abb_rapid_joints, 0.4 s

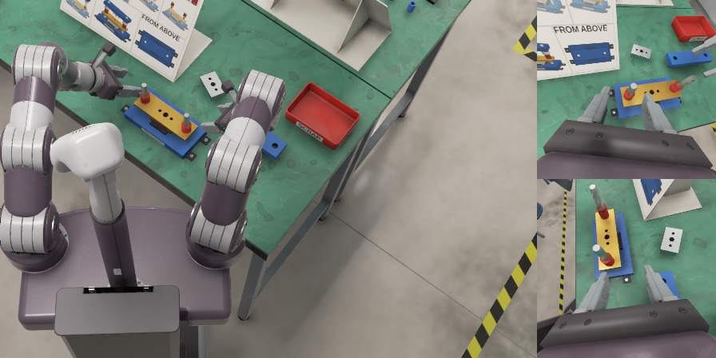R joints 22 26 51 87 88 38 26, 472 -206 126, 41 49 -77, 77 -64 1, 60. L joints -5 47 17 92 101 36 34, 561 18 159, 38 -61 -70, -85 -53 0, 56. Torso joints 829. Base. Camera -513 -107 1802, 43 -12 -89, -6 -99 11
T_ROB_R: MoveAbsJ [21.7,25.9,50.7,86.9,87.9,37.6,25.5], vmax, fine, tool0;
T_ROB_R: g_MoveTo 60.4;
T_ROB_L: MoveAbsJ [-4.8,47.0,16.9,92.0,100.5,35.7,33.6], vmax, fine, tool0;
T_ROB_L: g_MoveTo 56.3;
Set_torso [828.6];
Set_base [0.0,0.0,0.0];

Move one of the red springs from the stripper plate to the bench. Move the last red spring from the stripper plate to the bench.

T_ROB_R: MoveAbsJ [15.4,16.7,54.9,92.5,97.0,39.3,22.5], vmax, fine, tool0;
T_ROB_R: g_MoveTo 55.4;
T_ROB_L: MoveAbsJ [-7.7,45.6,18.5,92.5,105.9,34.7,31.3], vmax, fine, tool0;
